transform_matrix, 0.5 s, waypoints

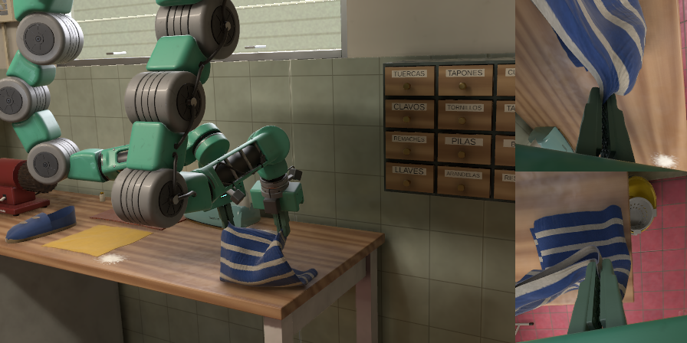R 289 -195 125, 30 8 -95, 26 -97 0, 3. L 258 -48 125, 31 7 -95, -83 51 -23, 3. Base. Camera -844 -1056 579, 76 62 -20, 63 -78 -5
right matrix: 0.918 0.255 0.303 0.289 0.242 -0.967 0.081 -0.195 0.314 -0.001 -0.949 0.125; gripper: 0.003
left matrix: -0.470 -0.826 0.311 0.258 -0.855 0.514 0.071 -0.048 -0.218 -0.232 -0.948 0.125; gripper: 0.003
base: 0.000 0.000 0.000

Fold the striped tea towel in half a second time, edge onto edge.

right matrix: 0.979 0.180 0.090 0.335 0.180 -0.984 0.014 -0.200 0.091 0.003 -0.996 0.062; gripper: 0.000
left matrix: -0.565 -0.820 0.091 0.308 -0.823 0.569 0.013 -0.050 -0.062 -0.068 -0.996 0.059; gripper: 0.005
